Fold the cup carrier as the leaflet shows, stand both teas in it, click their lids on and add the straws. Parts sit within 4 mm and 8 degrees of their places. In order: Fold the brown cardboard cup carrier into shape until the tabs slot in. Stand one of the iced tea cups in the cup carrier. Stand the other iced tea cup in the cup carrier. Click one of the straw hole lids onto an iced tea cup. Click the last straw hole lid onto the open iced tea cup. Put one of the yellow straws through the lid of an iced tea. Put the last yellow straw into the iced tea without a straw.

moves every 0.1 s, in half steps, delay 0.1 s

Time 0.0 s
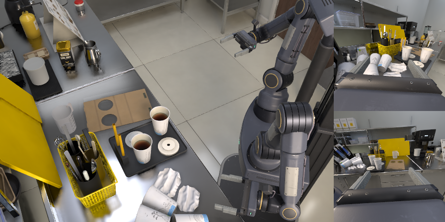C549 R568747565412507453453498588110e642683548 L538758381404507528529503596110e590686402

hold
R500494500 L500494500
R500482500e500482500 L500482500e500482500
R500466500e498464502 L500466500e500466498
R502454500e502456498 L502454500e500456502
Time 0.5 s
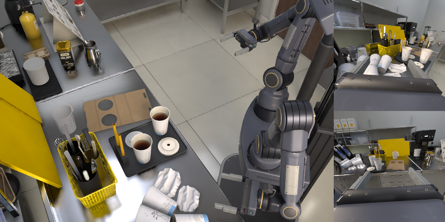C549 R568743565412507453453497588110e642679548 L538753381404507528529503596110e590682403

R502450500e507458493 L502450500e501456508
R500450500e505458495 L500450500e501456508
R500458500e500458500 L500456500e500458500
R500460502e498458502 L500460500e500460498
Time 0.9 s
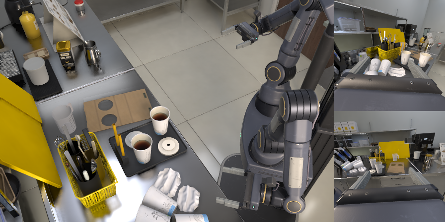C549 R568733565412507453453498588110e643670546 L538743381404507528529503596110e590672404

R500458502e500458500 L500458500e500458500
R500464500e497460505 L500464500e499462494
R500476500e490464512 L500476500e498468486
hold
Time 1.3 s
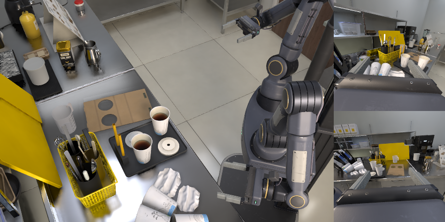C549 R568726565412507453453497588110e642662548 L538736381404507528529503596110e590664403

hold
hold
hold
hold
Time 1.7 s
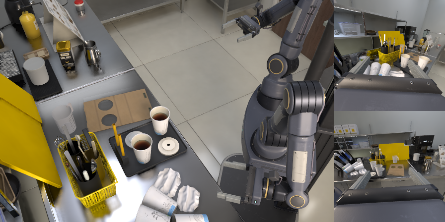C549 R568726565412507453453498588110e642661548 L538736381404507528529503596110e589664402

B501499502
B503494510
B506487522
B509481534
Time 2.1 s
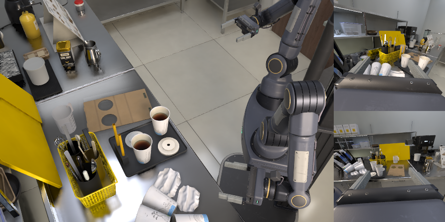C549 R565725566414507450450497587110e639661551 L541736380404507525526503597110e591664404

B513475544
L501498504 B516469554
B519465562
B521461570
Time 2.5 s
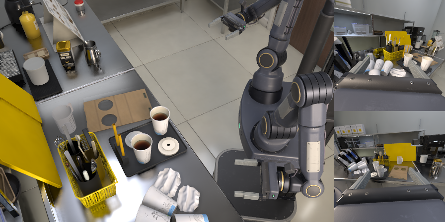C549 R548725569422507437437497578110e624661566 L554736383401507510510503599110e600664413

B523458575
B524457577
B524457577
B524458576
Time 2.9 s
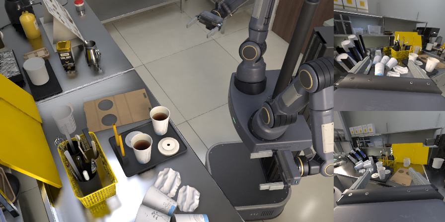C549 R524725570439507421421498561110e598661584 L571736389401507487487503599110e609664429

B523459573
R500500500 B520463566
B518466560
B515471551
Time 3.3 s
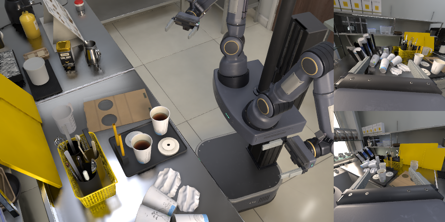C549 R502726565456507410410498544110e572661594 L585736398406507467467503594110e615664445

B512478540
B508484529
B505490518
hold
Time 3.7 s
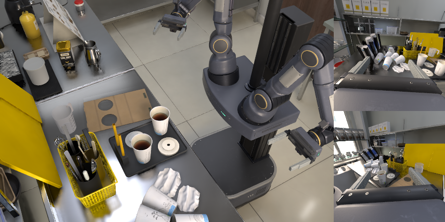C549 R492726561465507407406498535110e559661597 L591736403409507458458503591110e616664453

hold
hold
hold
hold
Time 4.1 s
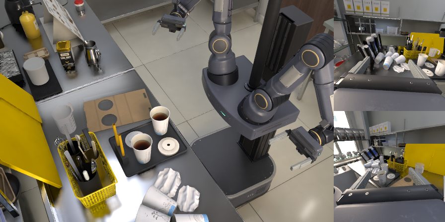C549 R492725561465507407406498535110e559661597 L591736403409507458458503591110e616664453

R493504497506504501460 L484494513502506500460
R487508492512508502460 L464488526502512500460
R480512487518512501460 L434480545504520497460
R473518484525514502460 L410474561505528495500
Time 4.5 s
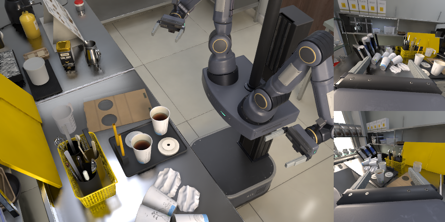C549 R490727559460514409408494540093e564661596 L583734408406508466466502594102e612661458

R469522483529518504460 L400470570507532495460
R464524479533520505469 L398468573508532497460
R462524478537522504500 L398466573508534497460
R462524478537524504500 L402468570508534497460e482494568
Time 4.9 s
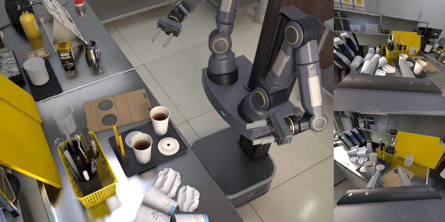C549 R482732554447534422415480549048e573662596 L561727423401513490490497599044e606658475

R462524480535524505500 L402470570508532497460
R462524480537522504500 L398468573508532497470
R462524480535522503500 L400466572506534497500
R462522480533522501500 L404466570506532497500e518502513
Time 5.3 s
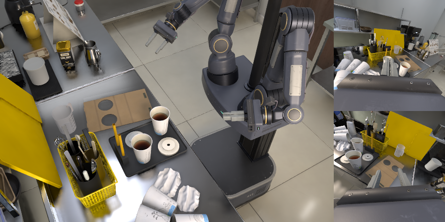C549 R474738550435550443425464555048e574663597 L539720439403516516515492599000e607658486

R467522481531520501500 L411470565508530497500e515500496
R467520483527520502500e455490487 L418472557506528497500
R465522481524520498500e442488479 L420474557506526497500
R462528480521520493500e418496497 L416480560506526497500
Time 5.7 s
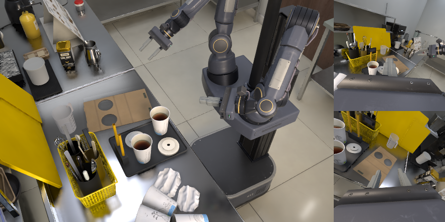C549 R466743546428560466433452557048e563661595 L520715453409518537535487593000e611658482

R458530476519520493500 L415488564504526497500
R457532474517520491500 L417498564503524495500
R455534473514522488500 L421510563501522494500
R455536475512522486500 L428518558499518494500
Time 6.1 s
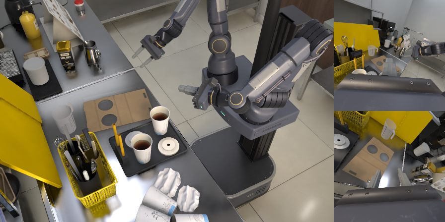C549 R456750540429569485438450561048e538665599 L502715467418521554551483584000e614662456

R455538473508522485500 L434528555497514494500
R453542471503522483500 L438542554493512495500
R451546471499524480500 L442558554491510493500
R451548471494524477500 L446568553491508491500
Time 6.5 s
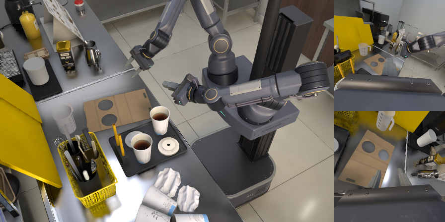C549 R445760533438579498443457569048e514674595 L488724479425527560558484580000e602676428

R451548469492524477500 L453578550489504492500
R450548467490524475500 L457592547486500490500
R448550468488524474500 L461602547484498490500
R448552466486524474500 L467606546482498491500
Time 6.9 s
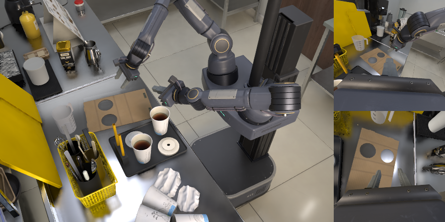C549 R434771526455589502450473582048e497687587 L478743490428537559559488580000e582687420

R448552464486524476500 L468612543480496491500
R448550464486524476500 L468614543480496491500
R452546467486522476500 L468612543482496491500
R459540470487520480500 L470608543482496491500
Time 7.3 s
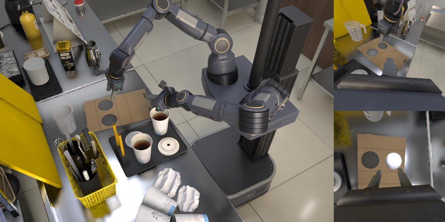C549 R423783518474596499462490592048e484703579 L471768499430550551556495582000e560707416

R466532477489516483500 L476592538485496492500
R475522482492512489500 L484564527489496494500
R486514488495508493500 L492536515493498497500
R495504495 L498520502
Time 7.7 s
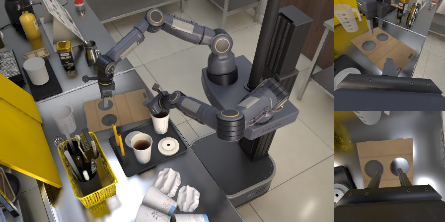C549 R417788514483598495470500595048e480713572 L467781506432558544555500584000e548715422

L500514498
R500498500
hold
hold
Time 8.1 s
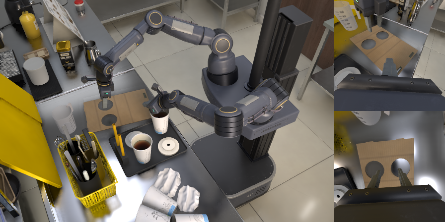C549 R416789514484599495470500596048e479713572 L466782506432559543554501584000e547714423

hold
R502496500
R502494500
hold
